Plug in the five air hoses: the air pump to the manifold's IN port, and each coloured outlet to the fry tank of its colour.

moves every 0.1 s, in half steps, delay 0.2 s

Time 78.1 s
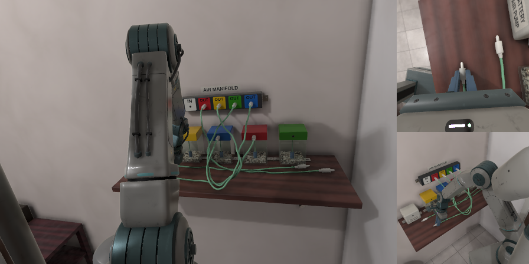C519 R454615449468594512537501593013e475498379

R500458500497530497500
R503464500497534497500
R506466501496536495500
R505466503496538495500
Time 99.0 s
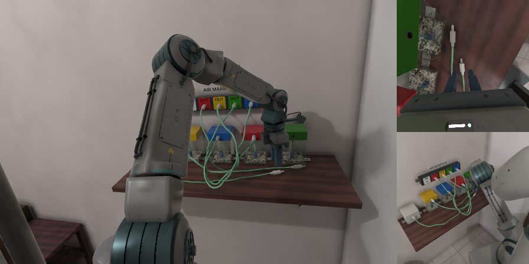C519 R557605435506600507507506400025e486507388

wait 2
R500508500
R500520503
R501532504
R499540506
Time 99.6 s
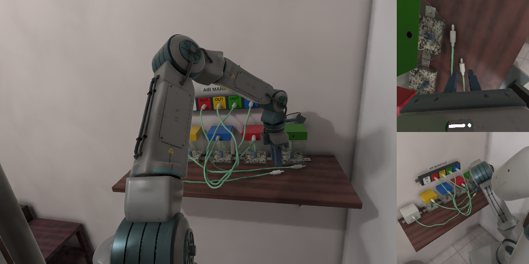C519 R557605435506600507508507401025e487507388

R500540503
R501534504
R500524503
R500516500
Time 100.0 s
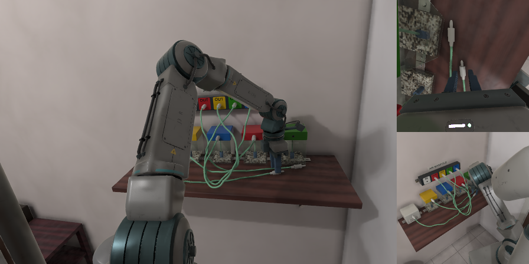C519 R557613436506600507508506400025e488510391

R500506500
hold
hold
R500504500502500499475
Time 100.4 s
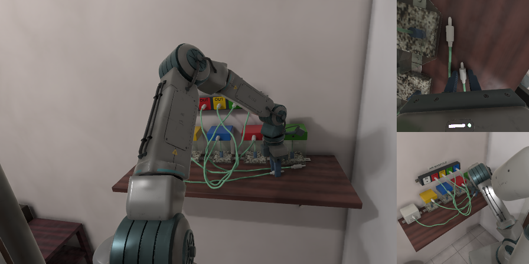C519 R556616436506600507508506400025e489512393

hold
hold
hold
hold
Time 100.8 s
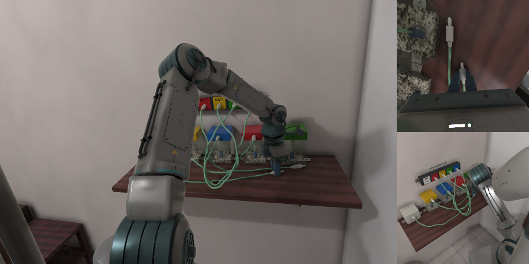C519 R557616436506600507508507401013e489512392

hold
R499488498
R499470496501498502500
R495438488498492501500
R491416476497486500500
R478408464497480500500e471448446
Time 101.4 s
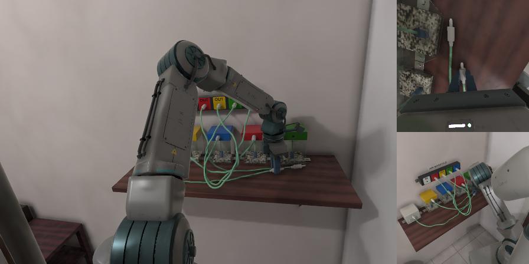C519 R556612435506600508509507401013e488510391

R467414447497476500500e466442434
R452432436497474500500
R437448430497474500500
R419460440494474499500
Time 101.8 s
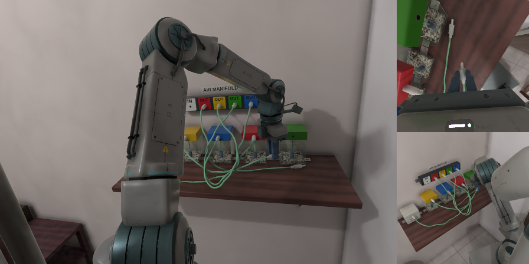C519 R551593427505600507524506403013e483499379

R406466456494474499500
R397472476496474501500
R394474491496474501500
R394472507496474501500
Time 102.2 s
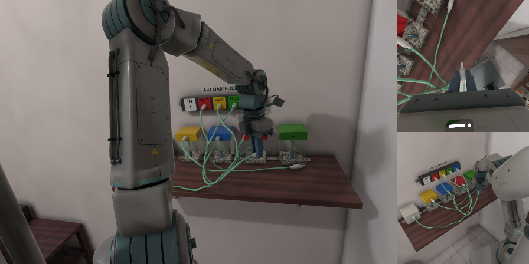C519 R533585415505600506543503410013e475487359

R394470520497474500500
R399466529497474500500
R404460538497474500500
R410456548498474501500
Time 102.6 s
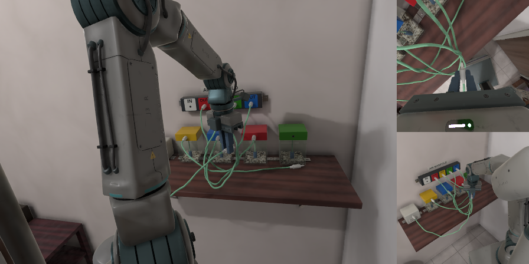C519 R510579418504600504560501420013e472483345

R417452556500474500500
R426450564500474500500
R431450570501474502500e469512538
R440450578501474502500
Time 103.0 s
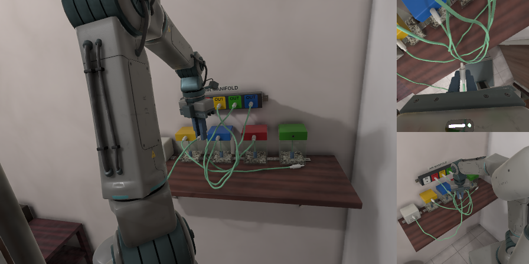C519 R491569428504600504574500433013e469482344

R452448584502474499500
R469450591500474500500
R478454596501474502500
R489468603501476502500
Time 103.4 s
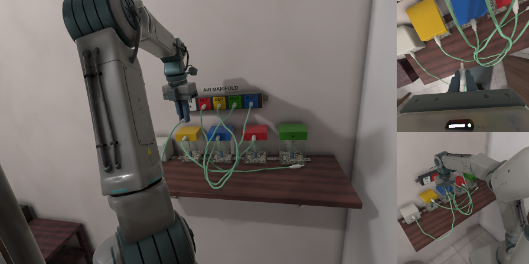C519 R479558446503600505586500449013e462486355

R499486602502476499500
R507514593502476499500
R513532575502480499500
R512532549
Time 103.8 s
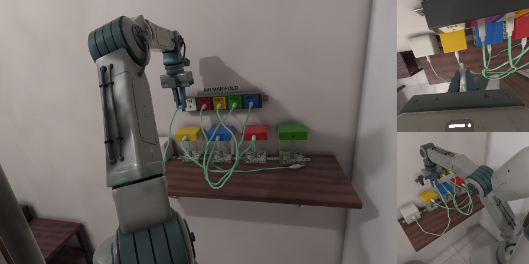C519 R477552467502600505594500466013e460496375

R509522526501496502500
R503510510
hold
hold
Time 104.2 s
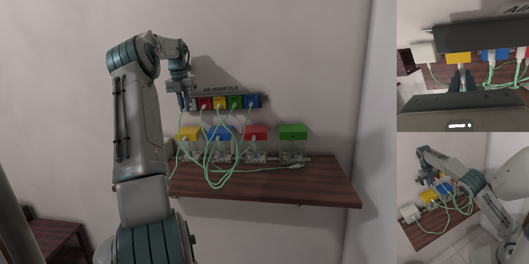C519 R479558477501600506596501473013e462504386

R500500500
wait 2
R505500506
R509500511499502498500
R511500517
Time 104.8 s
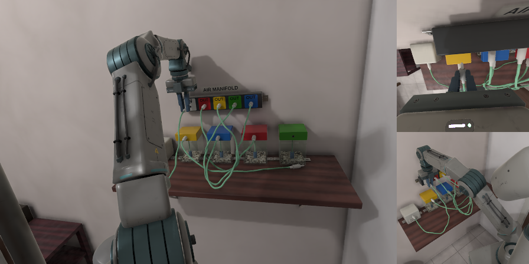C519 R480559477501600506596501473013e462504387

R508500519
R507500518
R506500516
R503500513
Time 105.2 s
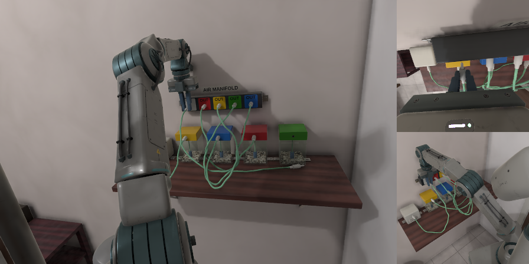C519 R481558480502600506596500472013e464508391

R503500513
R504498515
R507500518502500499500
R508502525506500498500
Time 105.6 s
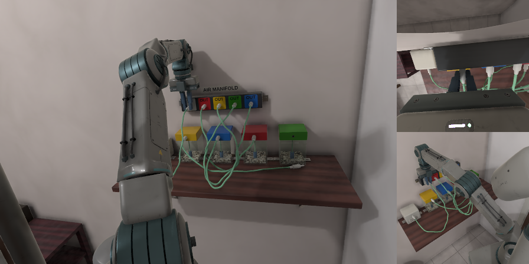C519 R482559483502600505596500472013e465511394

R507502528509500498500
R510502534
R512502537510500497500
R510502531
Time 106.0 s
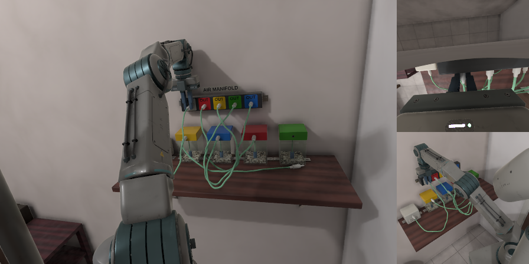C519 R483559485502600506596500472013e466515397

hold
hold
R505502522507500499500
R502500512506500501500
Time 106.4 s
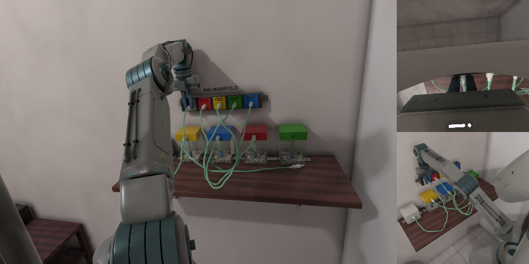C519 R483559486502600506596499472013e467516398

R501500504503500500500
R500500497500500500500
R500500497
hold
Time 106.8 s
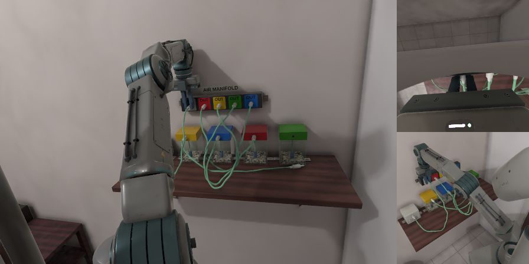C519 R483559486502600506596500472013e467515397

hold
R502500496500500500512
hold
hold
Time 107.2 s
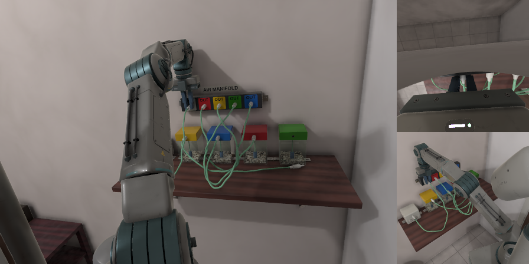C519 R483559486502600506596500472013e467514397

hold
hold
hold
R498486491
R499470480
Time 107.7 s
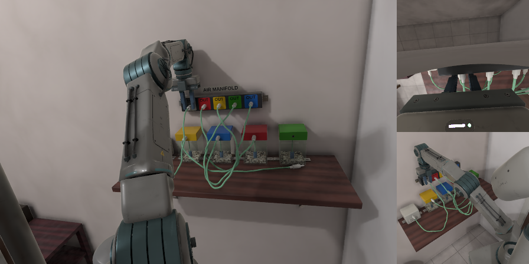C519 R483559485502600506596500473025e466513396

R514454460502500499500
R534448444504498499500e497444443
R559462436507496499500e504438432
R578482438507494499500e515444433
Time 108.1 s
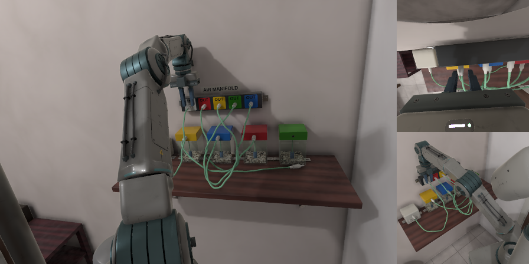C519 R484553481502600507596500473025e466509392

R592498442506494498500
R595506445507494496500
R592510448509494498500
R592510448509496498482
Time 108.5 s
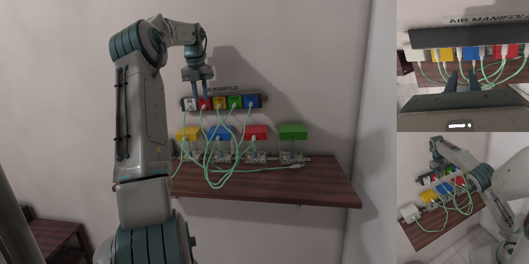C519 R499548468503599512597500476025e469497378

R593510446507496499500
R593510446506494498500
R593510446507494496500
R592510448509494498500
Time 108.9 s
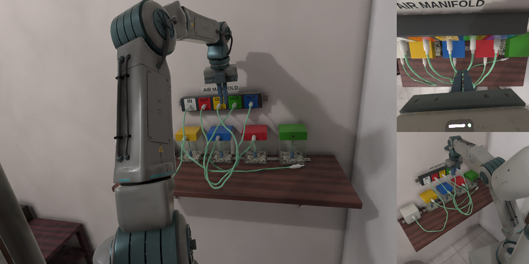C519 R519550456503598518598501480003e475491368

R593512449509494498500e526496484
R594518453509496498500
R590534464507496499500
R588548474507494499500
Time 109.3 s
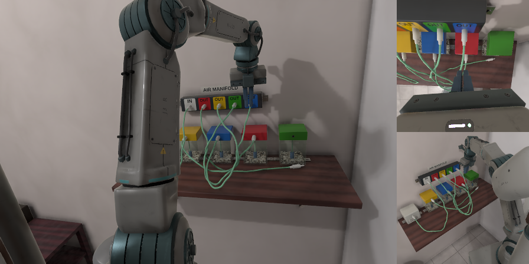C519 R539553445503597525599500485003e481489363

R576568494507494499500
R561580511509494498500
R546590524509494498500
R536596530510496500500
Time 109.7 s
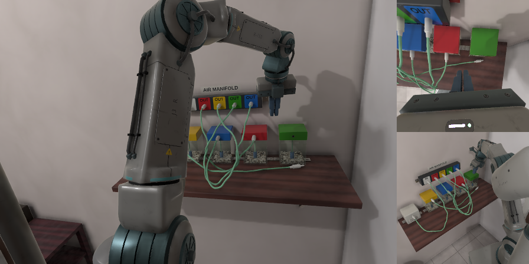C519 R558563440503595530599501489003e490492365

R527600530510496500500
R520600525507494499500e533536537
R513594515507496499500e528532531
R506586508506498498500
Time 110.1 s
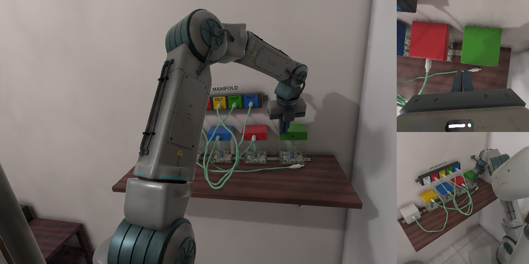C519 R566584445502593537600501492003e499499373

R503562503504498499500
R501536502
R498516501
R499506498
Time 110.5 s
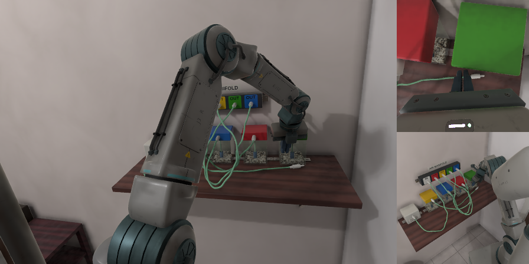C519 R568602447501591541600501495003e505505378

hold
hold
hold
R500508500
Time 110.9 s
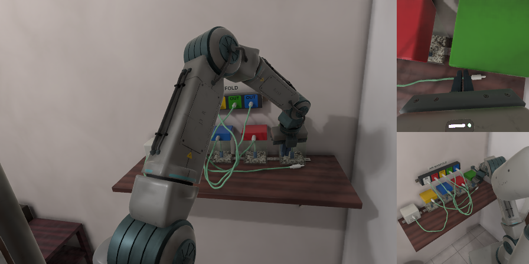C519 R568604448501591541600501495003e505505379

R500520500
R502532499498502501500
R502538499
R500540500
R499534498
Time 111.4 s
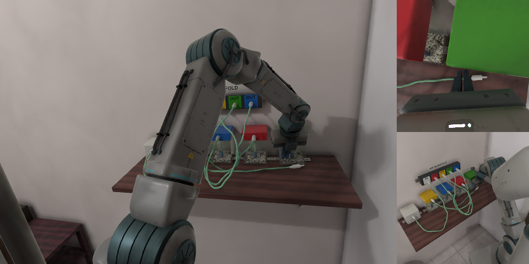C519 R568608447501591540600501495003e507507380

R500522500
R500514497
R501508492
R499502483
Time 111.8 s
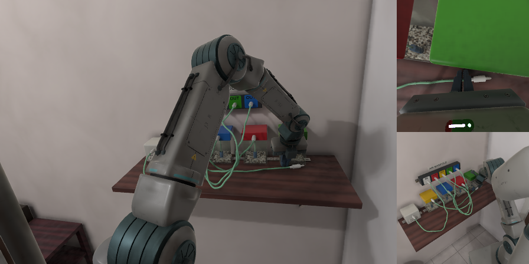C519 R568615447501592540600501494003e509510381

R497498468
R497500456
R498500450
R499500454
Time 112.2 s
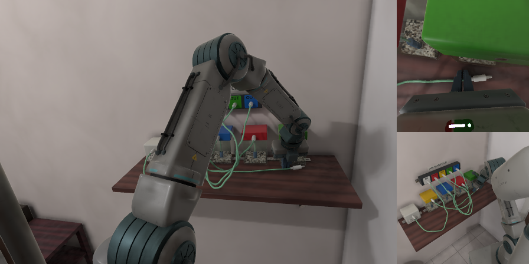C519 R568616444501592540600501494003e510508379

R497498468
R499498480499500498500
R499486493e487492500
R501474502500502500500
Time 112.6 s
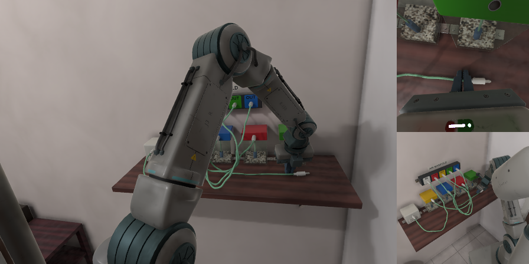C519 R567616434501591540600501494003e510504374

R501472504500514500500
R501480502498526501500
R500484503500534503500
R501488502500538503521
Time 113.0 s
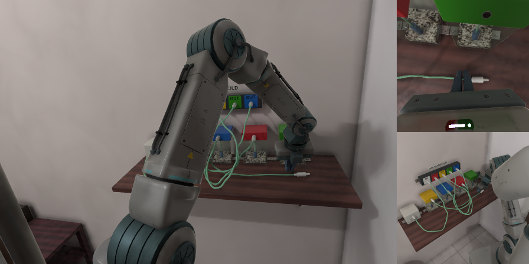C519 R568612434504592540599501490003e507502374

R504488499498538501500
R504488499498538501500
R504490499498538501500
R506490498498538501500
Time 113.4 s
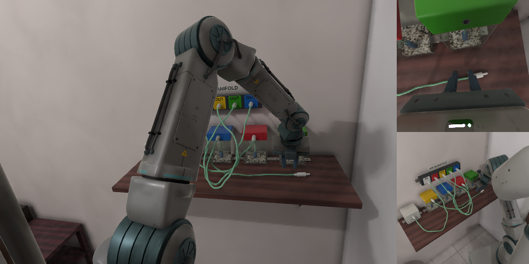C519 R568609434512592537593502464024e501501375

R507490499498538501500
R509492498498540501500
R510494497498540501500e463514531
R509494495498538501500e464518532
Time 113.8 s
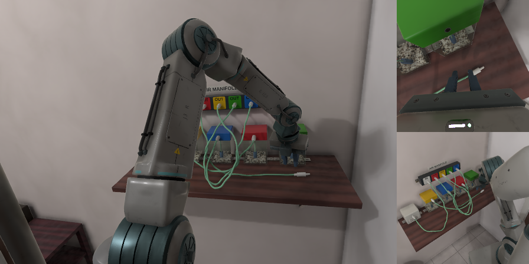C519 R569606434521593531579502439024e494501379

R509494495498538501500
R511496494498538501500
R512498495498538501500
R512498495498538501500
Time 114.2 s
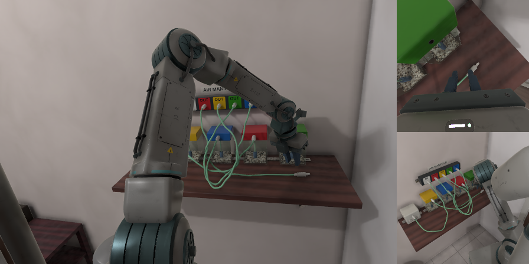C519 R571605433528593523558502419024e487505386

R511498494498538501500
R511498494498540501500
R511500494498540501500
R511500494500538500500
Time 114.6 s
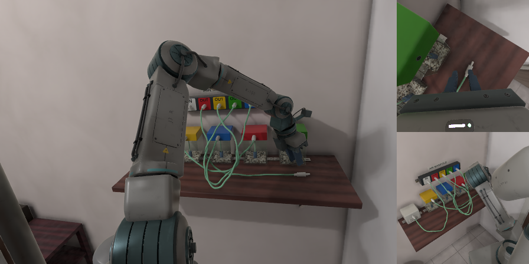C519 R574604432532594513533502406024e482510392

R509500495500534500500
R507500496498528501500
R506500498498520501500e497524518
R503500497500512500500
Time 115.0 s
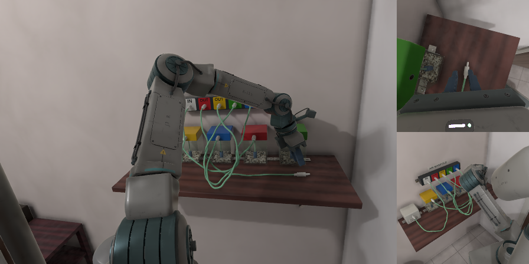C519 R576604430534594503505501400024e479517399

R502500499500506500500
hold
hold
hold
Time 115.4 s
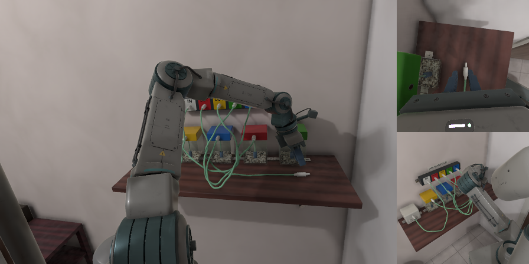C519 R576604430534594499494501400024e478520401

R499508496500504500500
R499520493500508500500
R499532493500512500500
R499540493500516500500
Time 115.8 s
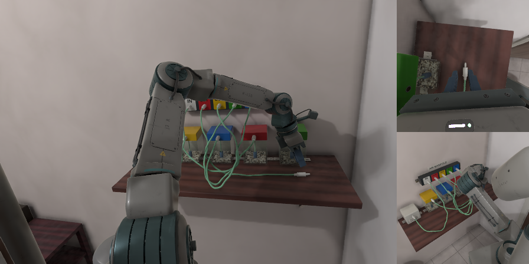C519 R576606429534594498492500400024e478521401

R498542494498512501500
R499536498500506500500
R500524500
R500514500
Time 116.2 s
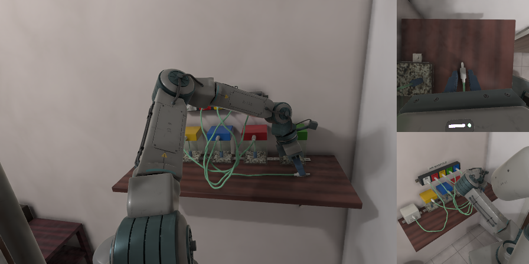C519 R576614428533594494483500401024e479525405

hold
hold
R502502499498500501476
hold
